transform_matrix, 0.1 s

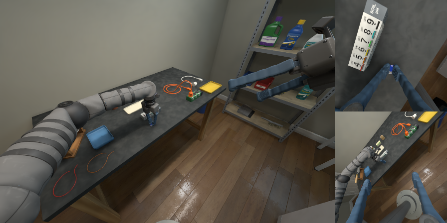R 419 -213 1255, 47 49 -73, 27 -87 -41, 124. L 637 139 874, 0 0 -100, -51 -86 0, 8. Camera 104 5 1436, 76 5 -65, 6 -100 0
right matrix: 0.837 0.273 0.474 0.419 0.006 -0.871 0.491 -0.213 0.547 -0.408 -0.731 1.255; gripper: 0.124
left matrix: 0.861 -0.509 -0.003 0.637 -0.509 -0.861 -0.002 0.139 -0.001 0.003 -1.000 0.874; gripper: 0.008

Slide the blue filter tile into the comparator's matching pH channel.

right matrix: 0.837 0.272 0.474 0.420 0.006 -0.871 0.491 -0.213 0.546 -0.408 -0.731 1.255
left matrix: 0.968 -0.253 -0.002 0.636 -0.253 -0.968 -0.003 0.139 -0.001 0.003 -1.000 0.866; gripper: 0.009
